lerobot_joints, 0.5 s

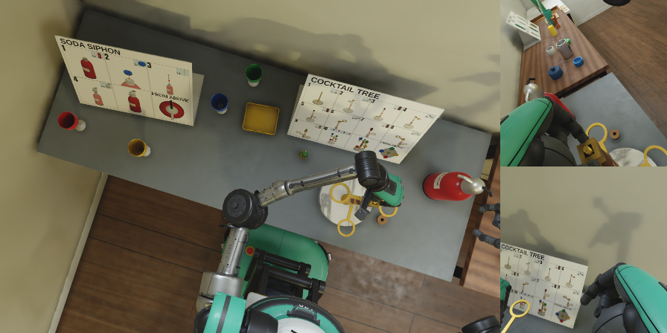R joints 70 58 -12 99 86 -102 39, 459 -303 502, 0 49 -87, 100 1 1, 24, tips 15 19 124, 15 74 125, 6 44 74, -10 40 66, -21 39 59. L joints 82 7 -55 74 94 -90 -21, 442 -106 339, -20 2 -98, 0 100 2, 11, tips 16 -29 124, 15 -64 125, 7 -45 62, -10 -43 56, -22 -42 51. Torso joints 321. Base. Camera 368 242 1414, 6 1 -100, 29 -96 1
{"right_j1.pos": 70.1, "right_j2.pos": 58.1, "right_j3.pos": -12.3, "right_j4.pos": 98.5, "right_j5.pos": 86.1, "right_j6.pos": -102.3, "right_j7.pos": 39.3, "right_grip.pos": 25, "right_thumb_x.pos": 14.8, "right_thumb_y.pos": 19.4, "right_thumb_z.pos": 124.0, "right_index_x.pos": 15.0, "right_index_y.pos": 74.2, "right_index_z.pos": 125.1, "right_middle_x.pos": 6.3, "right_middle_y.pos": 43.6, "right_middle_z.pos": 73.8, "right_ring_x.pos": -9.6, "right_ring_y.pos": 40.3, "right_ring_z.pos": 66.1, "right_little_x.pos": -21.1, "right_little_y.pos": 39.0, "right_little_z.pos": 59.4, "left_j1.pos": 82.3, "left_j2.pos": 6.6, "left_j3.pos": -55.2, "left_j4.pos": 73.6, "left_j5.pos": 94.4, "left_j6.pos": -90.5, "left_j7.pos": -20.9, "left_grip.pos": 11, "left_thumb_x.pos": 16.1, "left_thumb_y.pos": -28.6, "left_thumb_z.pos": 123.9, "left_index_x.pos": 15.1, "left_index_y.pos": -63.8, "left_index_z.pos": 124.8, "left_middle_x.pos": 6.5, "left_middle_y.pos": -44.6, "left_middle_z.pos": 62.4, "left_ring_x.pos": -9.9, "left_ring_y.pos": -43.2, "left_ring_z.pos": 55.8, "left_little_x.pos": -21.8, "left_little_y.pos": -41.6, "left_little_z.pos": 50.9, "t1.pos": 320.8, "forward.pos": 0.0, "left.pos": 0.0, "turn_left.pos": 0.0}

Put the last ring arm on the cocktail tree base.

{"right_j1.pos": 70.2, "right_j2.pos": 58.1, "right_j3.pos": -12.3, "right_j4.pos": 98.4, "right_j5.pos": 86.1, "right_j6.pos": -102.2, "right_j7.pos": 39.3, "right_grip.pos": 33, "right_thumb_x.pos": 14.8, "right_thumb_y.pos": 10.9, "right_thumb_z.pos": 125.6, "right_index_x.pos": 16.0, "right_index_y.pos": 84.2, "right_index_z.pos": 126.6, "right_middle_x.pos": 5.8, "right_middle_y.pos": 45.6, "right_middle_z.pos": 86.8, "right_ring_x.pos": -9.7, "right_ring_y.pos": 40.4, "right_ring_z.pos": 66.1, "right_little_x.pos": -20.9, "right_little_y.pos": 38.9, "right_little_z.pos": 59.4, "left_j1.pos": 81.7, "left_j2.pos": 6.7, "left_j3.pos": -55.4, "left_j4.pos": 73.7, "left_j5.pos": 94.1, "left_j6.pos": -90.1, "left_j7.pos": -21.1, "left_grip.pos": 0, "left_thumb_x.pos": 17.5, "left_thumb_y.pos": -48.1, "left_thumb_z.pos": 117.8, "left_index_x.pos": 18.3, "left_index_y.pos": -46.1, "left_index_z.pos": 118.5, "left_middle_x.pos": 6.5, "left_middle_y.pos": -44.1, "left_middle_z.pos": 63.1, "left_ring_x.pos": -10.0, "left_ring_y.pos": -43.5, "left_ring_z.pos": 55.6, "left_little_x.pos": -21.4, "left_little_y.pos": -41.6, "left_little_z.pos": 50.9, "t1.pos": 320.7, "forward.pos": 0.1, "left.pos": -0.2, "turn_left.pos": 0.0}
